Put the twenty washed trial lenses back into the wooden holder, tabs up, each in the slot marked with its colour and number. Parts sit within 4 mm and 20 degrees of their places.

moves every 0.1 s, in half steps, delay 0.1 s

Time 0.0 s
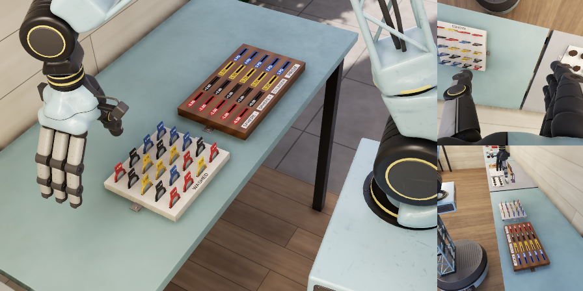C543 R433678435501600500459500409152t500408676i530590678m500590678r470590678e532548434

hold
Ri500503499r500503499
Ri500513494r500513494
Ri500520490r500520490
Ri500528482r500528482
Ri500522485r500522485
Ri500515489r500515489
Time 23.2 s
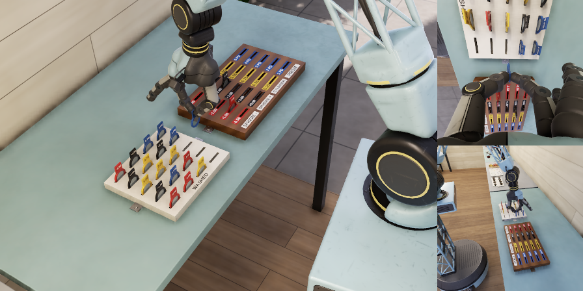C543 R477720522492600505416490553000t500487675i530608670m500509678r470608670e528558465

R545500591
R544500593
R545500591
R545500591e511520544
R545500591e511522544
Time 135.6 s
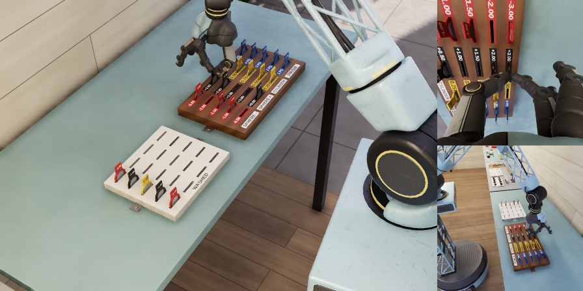C543 R487730575492600505416490553000t500488675i530595676m500511678r470597676e510583487

Rt500499500m500501500
Rt500499500
R500494500t500497499m500503499
R500486497
R497476485t500497500i500504498m500502500r500503498
R493468469t500497501i500515492r500515491
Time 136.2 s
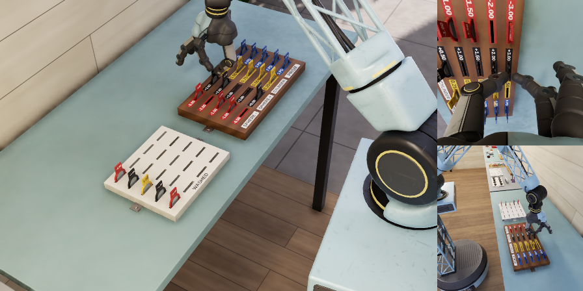C543 R487729575492600505416490553005t500485675i530595676m500514677r470597676e510582486

R491466447i500517491m500501501r500520487
R488470427i500521487r500518488
R483476411i500517488r500514490e501458434
R481484398t500499500i500512491m500501500r500509493e499460430
R478494392i500507494e500464432
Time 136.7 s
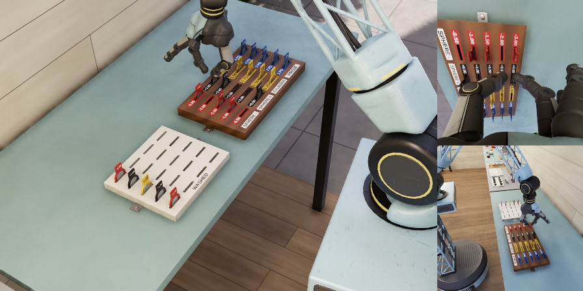C543 R484721559491599506416490553009t500483676i530617663m500515678r470619662e512572473

R478498392r500502498e502468436
R480500393r500503497e502472438
R480500393e502474438
R478500392r500504496
R477500393
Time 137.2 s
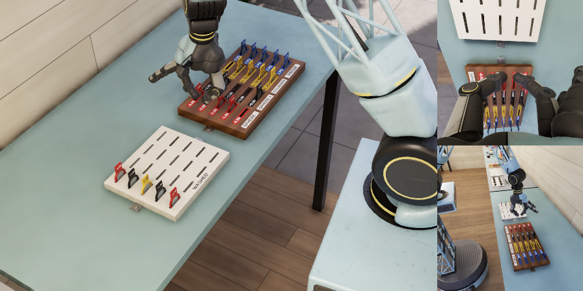C543 R479720529492599506416490553011t500482676i530624657m500516678r470622660e513562455

R480500393r500504496
R480500393
R479500394
R480502393e505488438
R478500392e507488437
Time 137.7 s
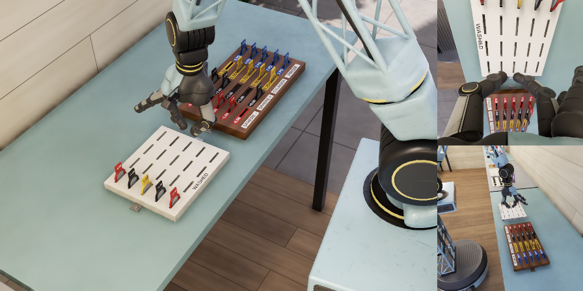C543 R473720500492599506416490553011t500482676i530624657m500516678r470622660e515556439

R478500392e507490439
R481500398e508492445
R483504408e505494451
R485520425e490504467
R487538442e474516485
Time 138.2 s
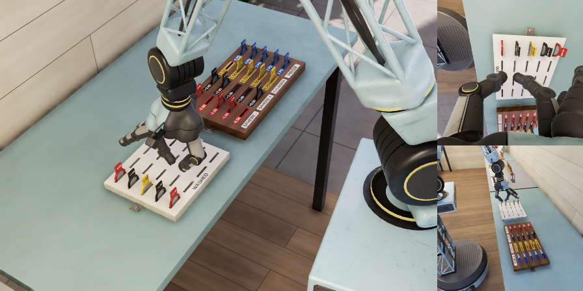C543 R468720472492599506416490553011t500482676i530624657m500516678r470622660e517554422

R491544463e469520501
R496538479e471516511
R499524492e482512514
R498512499e493506512
Re498502506
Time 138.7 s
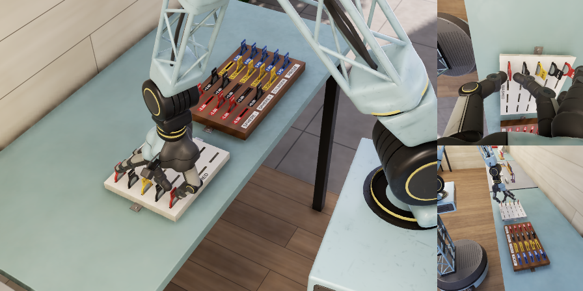C543 R466730463493600506416490553011t500482676i530624657m500516678r470622660e510558421

hold
hold
hold
hold
R502502501t500503500m500497500r500503497
R500502503t500505500m500496500
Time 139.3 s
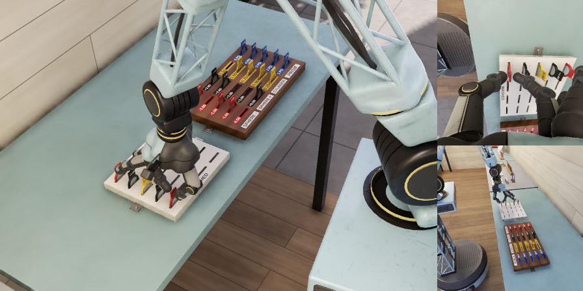C543 R466730463492600506416490553011t500482676i530624657m500516678r470622660e510558422

Rm500496500
Rt500505500m500496500
Rt500505500m500496500
Rt500505500m500496500
R500490500t500501499m500497499
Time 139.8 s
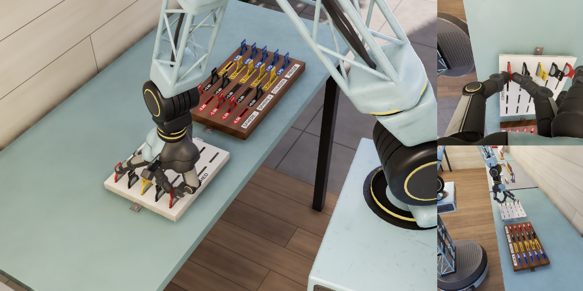C543 R466730463492600506416490553001t500488676i530624657m500512678r470621660e510558422

R502480501t500504498i500495504m500491496r500501499
R502468501t500507496i500493506m500486493r500497503
R502462501t500509496i500492506r500493505
R503462512t500509496i500492506m500486494r500492506
R505470529i500492506r500492506
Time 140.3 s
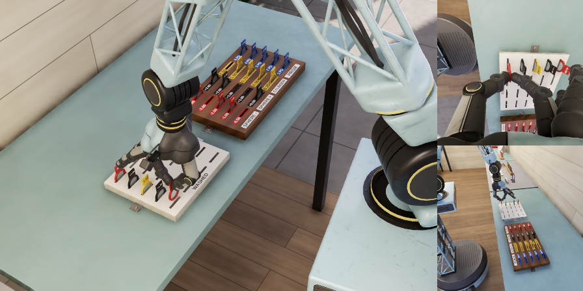C543 R466723463492600506416490553000t500488675i530617663m500510677r470615665e515555419

R509482553i500492505r500492505
R516494574i500492505r500493504
R520500592i500492505r500496502e491508551
R521500606i500492505r500494503e488512557
R523500610i500492505r500493504e489514560
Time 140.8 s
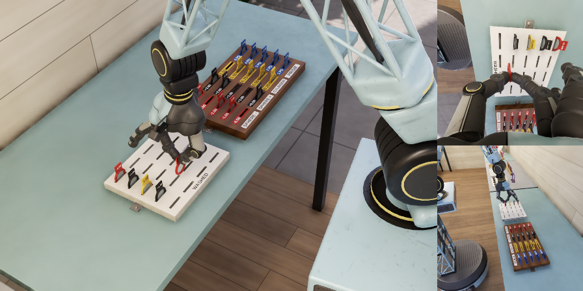C543 R470720482492600505416491553000t500488675i530606670m500510677r470606671e517554427

R523500610t500509496i500491504e490514561
R523500610i500493503r500495503e492516562
R522500608e492518562
R522498608e492518562
R523500610e492522562
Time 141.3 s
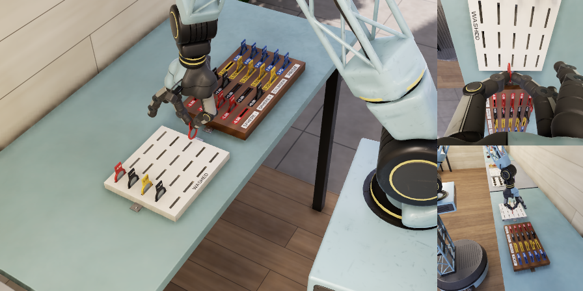C543 R476720512492600505416491553000t500489675i530596675m500510677r470598676e514558444

R523502610e492526562
R523504607e491528564
R521506603e493528563
R520512594e493530561
R516514576e495528552
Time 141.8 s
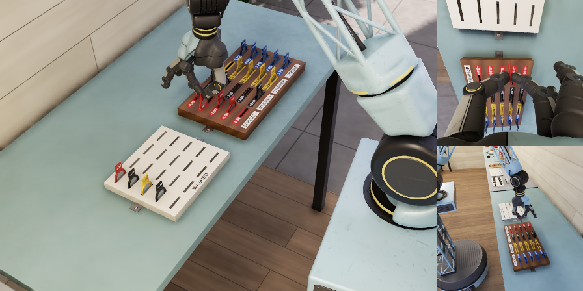C543 R482721541492600505416491553000t500489675i530595676m500510677r470597676e512565461

R511510557e498522539
R507508536e499516524
R504506521e499510514
R503504510e499504507
R500502503e498502503
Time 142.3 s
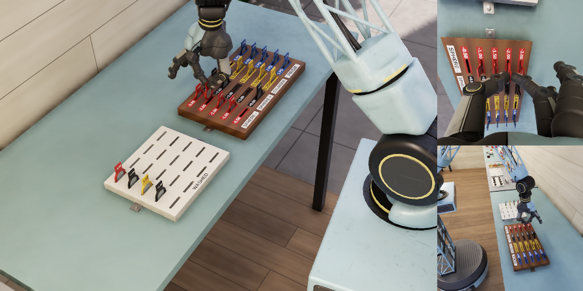C543 R484724553492600505416491553000t500489675i530595676m500510677r470597676e511571471

R501504498
hold
R500500500
hold
hold
hold
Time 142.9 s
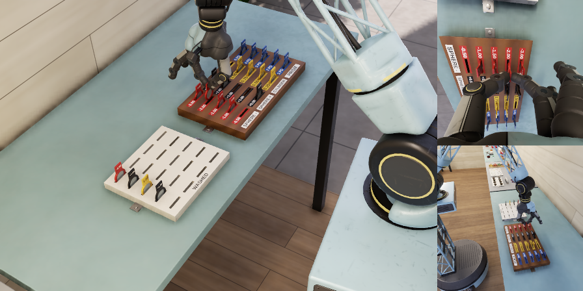C543 R484724553492600505416490553000t500489675i530595676m500510677r470597676e511571472

hold
R500504500
R500508500
R500512500
R500516500
R500520500
R500520500
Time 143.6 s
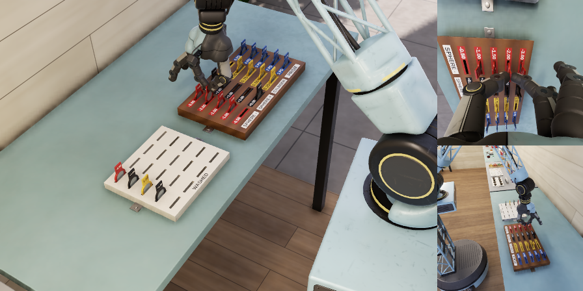C543 R484727553492600505416490553000t500489675i530595676m500510677r470597676e510572473

R501512498
hold
hold
hold
Rt500507497m500490496
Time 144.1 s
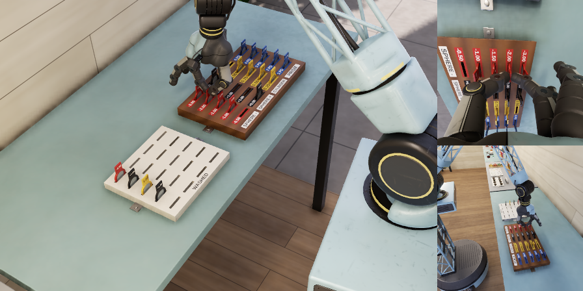C543 R484730552492600505416490553000t500489675i530595676m500510677r470597676e509574474

R500502500t500502499m500496499
Rt500499500m500501500
hold
Rt500499500
R500500500t500499500m500501500
R500496500t500497500m500503500
R498490499t500496500m500504500
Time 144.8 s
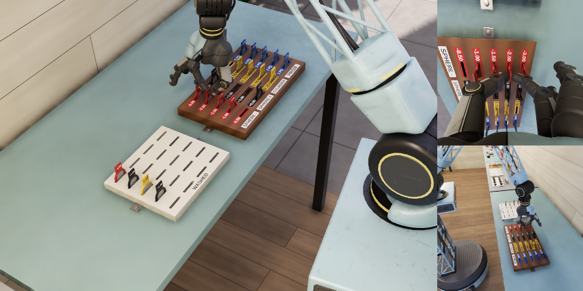C543 R484730552492600505416490553002t500487676i530595676m500512678r470597676e509574474

R497484488t500496500i500504498r500503498
R492480471i500515492r500515491
R484478449i500517491r500520487
R476480430t500499500i500520487r500520487
R471486414i500516489r500514489e497474439
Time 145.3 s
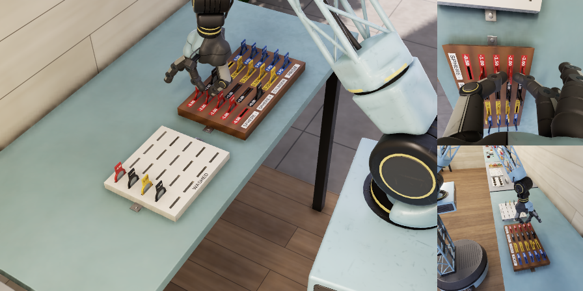C543 R482726547492600505416490553010t500483676i530607670m500516678r470609669e510570469

R470490403i500512491r500509493e495476435
R468496398e495478435
R466498397i500502498e497480436
R466500397i500501499r500501499e495484438
R467500396e497484439
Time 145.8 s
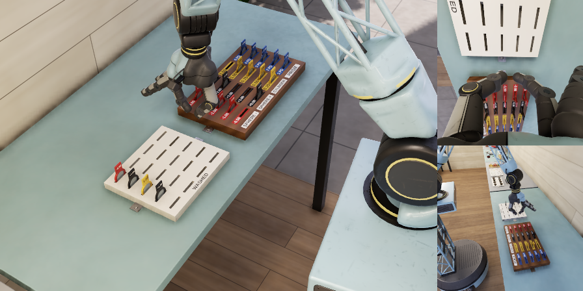C543 R474723521492599506416490553010t500482676i530624658m500516678r470624657e510563452

R467500396i500503497e497486439
R466500397e500490439
R466500397r500502498e500492439
R468500399e500492439
R471500404e500494442
